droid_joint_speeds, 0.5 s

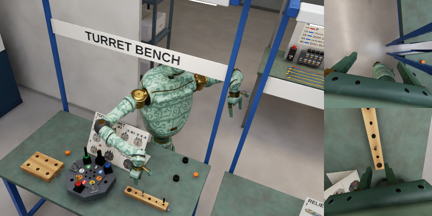R joints 79 72 -81 98 117 -103 20, 435 -431 167, -1 -1 -100, 63 -78 0, 34. L joints 73 86 -45 139 133 -125 111, 338 368 330, 31 11 -94, 30 -95 -1, 110. Torso joints 402. Base. Camera 1318 -885 1511, -65 43 -63, 50 86 7

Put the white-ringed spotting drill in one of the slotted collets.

[-0.13, -0.22, -0.05, -0.22, -0.19, 0.22, 0.34, 0.69, 0.00, 0.00, 0.00, 0.00, 0.00, 0.00, 0.00, 0.00, 0.000, 0.000, 0.000, 0.000]
